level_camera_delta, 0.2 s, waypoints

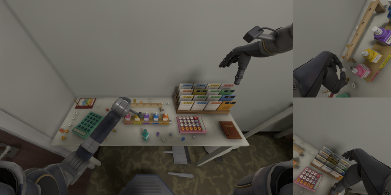R 342 259 371, 0 100 0, 0 0 100, 96, tips 15 -12 123, 21 106 124, 4 106 125, -13 107 122, -28 104 102. L -152 572 408, -40 91 11, -25 1 -97, 2, tips 18 -34 106, 19 -57 108, 7 -44 65, -10 -41 58, -22 -41 52. Base. Head 0 48. Camera 693, 0 74 67, 100 0 0

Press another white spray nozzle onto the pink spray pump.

R500500500500500500500 L513502486499486500498t500498499i501503498m500500500r500500500l501501500 B500500500 E500500
